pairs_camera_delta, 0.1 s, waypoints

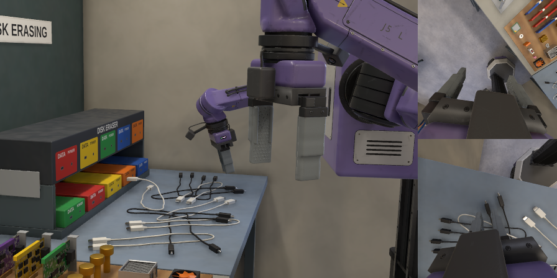R 60 90 1735, 25 95 21, 21 16 -96, 23. L 90 27 684, -2 99 16, -44 -15 89, 94. Base. Camera 1292, 2 -99 -16

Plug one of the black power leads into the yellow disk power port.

R: position x=+1 y=+3 z=+1 rotation rx=+0.0 ry=-0.5 rz=-0.3 | L: position x=+0 y=+0 z=+0 rotation rx=+0.0 ry=+0.7 rz=+0.2 | base forward=+0 left=+0 turn_left=+0.0
